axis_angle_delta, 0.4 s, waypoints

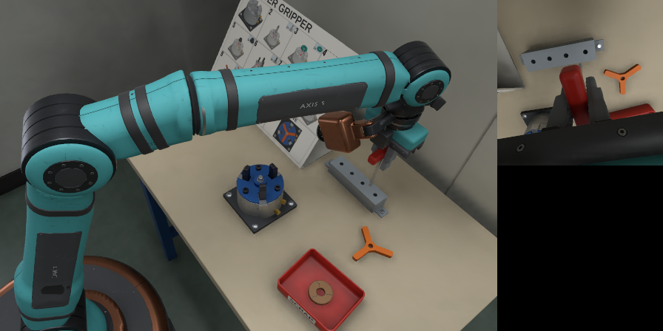R 809 -133 158, -1 0 -100, 21 -98 -1, 17. Camera 324 -507 840, 27 55 -79, 90 -44 0

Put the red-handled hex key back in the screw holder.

position: 1.4 -1.1 -1.8; rotation: -0.07 -0.15 -0.99 2.5; gripper: 0.0
